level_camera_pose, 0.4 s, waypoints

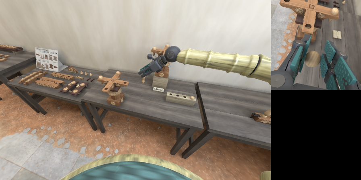R 54 394 611, -66 70 28, 39 0 92, 30. Base. Head 9 43. Camera 735, 0 68 74, 100 0 0
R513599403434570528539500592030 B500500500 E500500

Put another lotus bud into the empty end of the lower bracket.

R493596401431569521529500596000 E499500
